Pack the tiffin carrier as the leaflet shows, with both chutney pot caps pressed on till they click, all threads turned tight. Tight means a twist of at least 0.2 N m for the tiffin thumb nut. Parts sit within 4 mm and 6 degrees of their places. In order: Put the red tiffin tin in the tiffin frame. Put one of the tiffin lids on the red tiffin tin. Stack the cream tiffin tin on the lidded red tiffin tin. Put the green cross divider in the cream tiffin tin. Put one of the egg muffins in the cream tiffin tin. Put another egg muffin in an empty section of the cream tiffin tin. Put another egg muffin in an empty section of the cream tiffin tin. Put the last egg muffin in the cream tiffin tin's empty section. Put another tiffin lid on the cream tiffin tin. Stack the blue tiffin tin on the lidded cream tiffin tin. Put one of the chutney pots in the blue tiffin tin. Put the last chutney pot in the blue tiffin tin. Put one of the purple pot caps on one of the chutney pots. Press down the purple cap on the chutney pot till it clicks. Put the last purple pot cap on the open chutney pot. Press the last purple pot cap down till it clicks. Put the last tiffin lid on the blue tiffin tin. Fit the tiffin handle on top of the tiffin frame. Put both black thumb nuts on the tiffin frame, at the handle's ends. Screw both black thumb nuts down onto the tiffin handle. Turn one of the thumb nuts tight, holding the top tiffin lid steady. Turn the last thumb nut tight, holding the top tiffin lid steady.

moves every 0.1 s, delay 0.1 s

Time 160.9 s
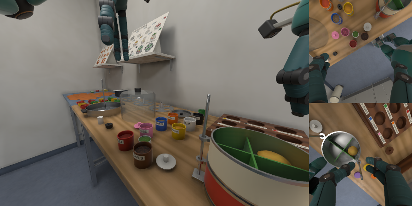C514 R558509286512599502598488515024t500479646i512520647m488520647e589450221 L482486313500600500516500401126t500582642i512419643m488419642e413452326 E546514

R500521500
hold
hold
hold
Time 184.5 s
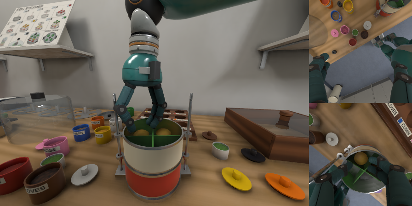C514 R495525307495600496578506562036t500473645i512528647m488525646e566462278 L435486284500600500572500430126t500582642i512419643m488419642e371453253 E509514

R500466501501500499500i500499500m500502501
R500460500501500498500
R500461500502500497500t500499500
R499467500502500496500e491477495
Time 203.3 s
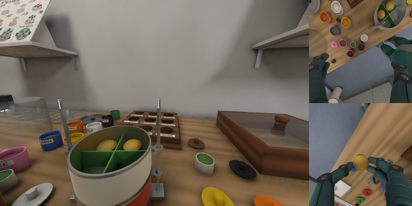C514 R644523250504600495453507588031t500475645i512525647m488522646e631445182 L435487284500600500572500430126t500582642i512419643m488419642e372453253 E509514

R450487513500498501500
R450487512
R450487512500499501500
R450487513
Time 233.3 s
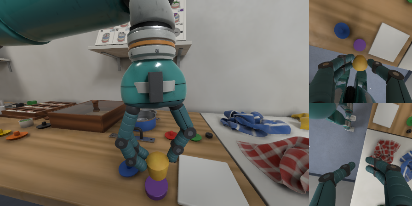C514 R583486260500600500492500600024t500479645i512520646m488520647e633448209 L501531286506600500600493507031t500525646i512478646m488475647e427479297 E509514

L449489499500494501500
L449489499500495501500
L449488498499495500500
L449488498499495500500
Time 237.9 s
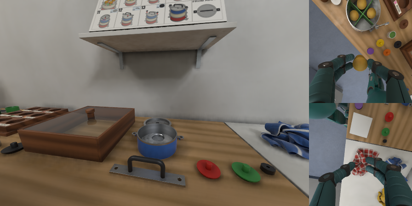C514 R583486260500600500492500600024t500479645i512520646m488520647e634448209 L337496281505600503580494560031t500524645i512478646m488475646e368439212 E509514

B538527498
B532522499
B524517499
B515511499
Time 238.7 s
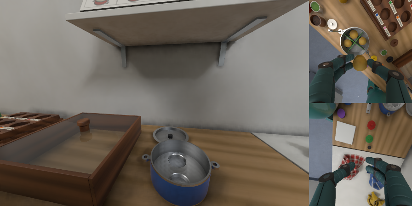C514 R583486260500600500492500600024t500479645i512520646m488520647e633448209 L337496281505600503580494560031t500524645i512478646m488475646e368439212 E509514

hold
hold
hold
hold
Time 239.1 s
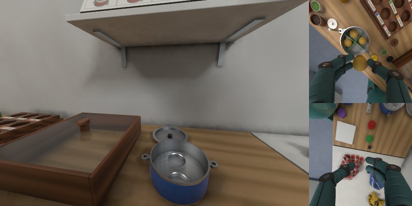C514 R583486260500600500492500600024t500479645i512520646m488520647e634448209 L337496281505600503580494560031t500524645i512478646m488475646e368439212 E509514

hold
hold
E501500
E516500
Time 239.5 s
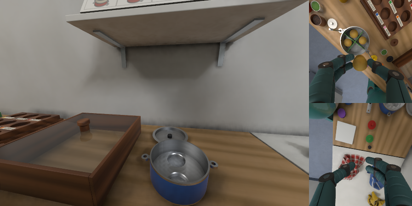C514 R583486260500600500492500600024t500479645i512520646m488520647e633448209 L337496281505600503580494560031t500524645i512478646m488475646e368439212 E509514

E545500
E579500
E604500
E611500
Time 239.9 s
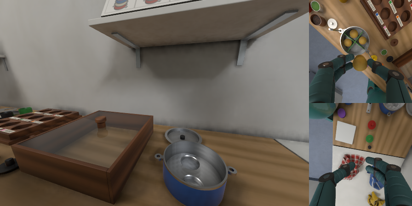C514 R587486248500600500507500600024t500479645i512520646m488520647e629448189 L348496306505600502588494547031t500524645i512478646m488475646e367439233 E518514

E598500
E567500
hold
hold
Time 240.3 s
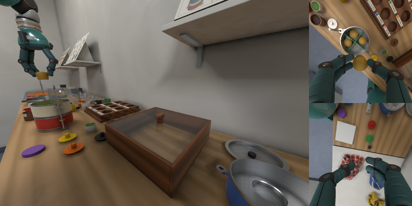C514 R588486210500600500548500588024t500479645i512520646m488520647e601448140 L394496363506600500600494506031t500524645i512478646m488475646e382439289 E543514

hold
hold
hold
hold
L496502498501500499500
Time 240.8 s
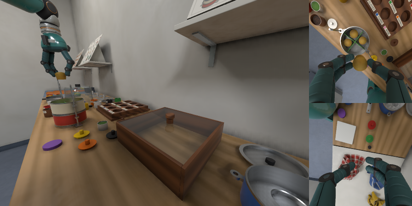C514 R587486206500600500553500585024t500479645i512520646m488520647e597448135 L401496368506600500600494501031t500524645i512478646m488475646e385439295 E546514

L493505497
L494510498501500499500
L498517499
L499524500
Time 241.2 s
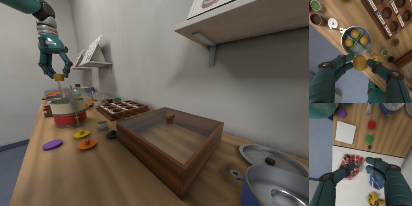C514 R587486206500600500553500585024t500479645i512520646m488520647e597448135 L399499368507600501600493501031t500524645i512478646m488475646e384439294 E546514

L499531500
L500535500
L500537500
L500535500
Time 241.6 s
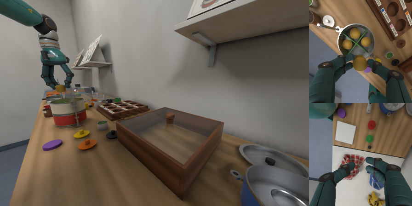C514 R587486206500600500553500585024t500479645i512520646m488520647e597448135 L399512368507600501600493501031t500524645i512478646m488475646e384440294 E546514

L500531500
L500523500
L500517500
L500511500
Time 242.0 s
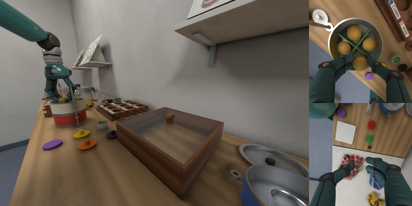C514 R587486206500600500553500585024t500479645i512520646m488520647e597448135 L399525368507600501600493501031t500524645i512478646m488475646e385442297 E546514

L500507500
L500503500
hold
hold
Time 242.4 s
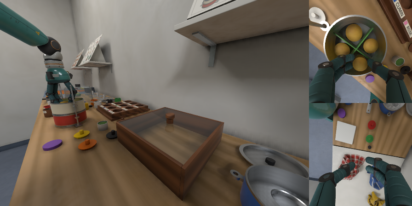C514 R587486206500600500553500585024t500479645i512520646m488520647e597448135 L399528368507600501600493501031t500524645i512478646m488475646e386442298 E546514

Lm500502500
Lt500499500m500501500
Lt500502500i500498500m500498500
Lt500503500i500497500m500497500
hold
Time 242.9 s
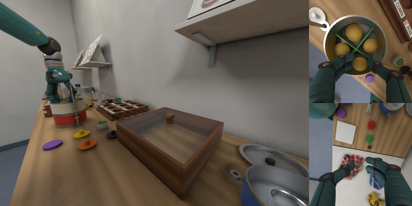C514 R587486206500600500553500585024t500479645i512520646m488520647e597448135 L399528368507600501600493501032t500525646i512478646m488475647e386442298 E546514

Lm500499500
L500498500m500501500
L500493500i500498501
L500486500t500501500
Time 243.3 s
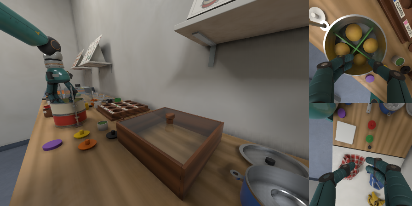C514 R587486206500600500553500585024t500479645i512520646m488520647e597448135 L399528368507600501600493501036t500527646i512476645m488473647e386442298 E546514

L500479500
L500471500500500501500i500499500e496498493
L501462500500500503500
L500459500499500504500
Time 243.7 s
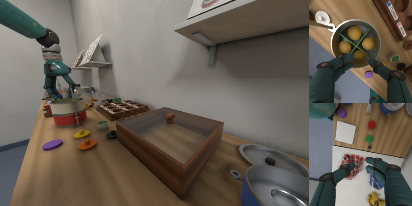C514 R587486206500600500553500585024t500479645i512520646m488520647e597448135 L399519367507600501600493501037t500528646i512474646m488474647e385441296 E546514

L500464500499499504500m500499500
L501472500499500503500
L500481500499500502500
L500489500
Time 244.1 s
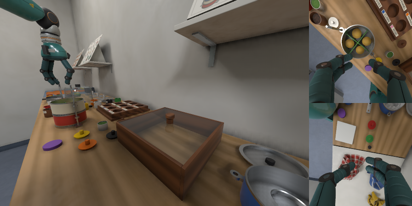C514 R587487206500600500553500585024t500479645i512520646m488520647e597448135 L399504367501600501600499501038t500528646i512474646m488473647e385439294 E546514

hold
L500500500500500501500
hold
hold
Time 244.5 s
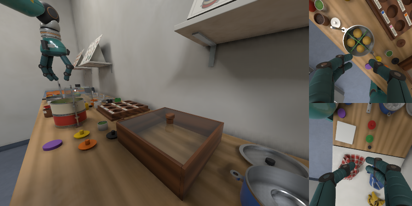C514 R587487206500600500553500585024t500479645i512520646m488520647e597448135 L399501367500600500600500502038t500528646i512474646m488473647e385439294 E546514

hold
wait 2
L501500500500502499500t500495500i500504501m500505500
L501501500500505499500
L502501500500508498500t500495500i500505500m500505500
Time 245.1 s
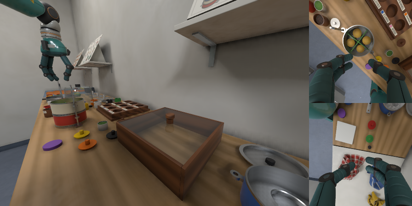C514 R587487206500600500553500585024t500479645i512520646m488520647e597448135 L399501367500600500600500499034t500526646i512475647m488475647e385439294 E546514

L503502499501512497500t500497499i500502499
L503502499501515497500t500491497i500507498m500507498
L504503499501517497500t500497499i500503499m500502499
L504503499502517496500t500493498i500506498m500506498
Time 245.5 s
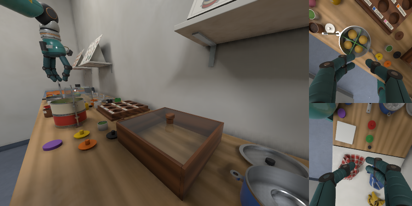C514 R587487206500600500553500585024t500479645i512520646m488520647e597448135 L401502367504600501598496480021t500518644i512481646m488481646e384439294 E546514

L504503499502517496500t500503502i500499501m500499501
L504503498502518497500
L505503498503518497500
L504503499503518496500e495505496
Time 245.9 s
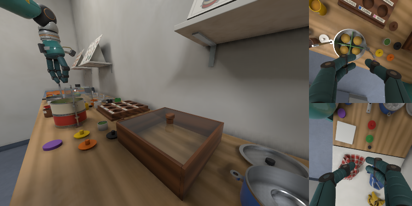C514 R587487206500600500553500585024t500479645i512520646m488520647e597448135 L403503366509600502589493454022t500520645i512481646m488481646e383440292 E546514

L504503499503518496500i500499500m500499500
L504503499503517497500
L504503498503517497500
L504503499504517497500
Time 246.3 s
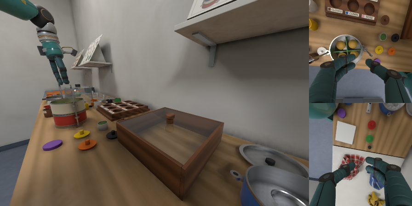C514 R587487206500600500553500585024t500479645i512520646m488520647e597448135 L405505366515599504573491432023t500521646i512480646m488480646e382441291 E546514

L504503499504516497500
L503503499503514498500
L502503499502511498500
L502508499502507499500
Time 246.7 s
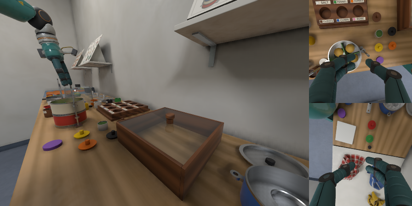C514 R587487206500600500553500585024t500479645i512520646m488520647e597448135 L406506366520598505555493417023t500521646i512480646m488480646e380442290 E546514

L501515500501504499500
L500524500
L500532500
L500535500
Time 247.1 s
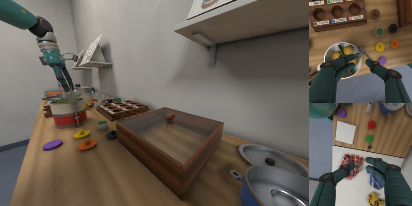C514 R587487206500600500553500585024t500479645i512520646m488520647e597448135 L407514365521598505551493414023t500521646i512480646m488480646e380443290 E546514

L500533500e501507506
L500526500
L500517500
L500509499
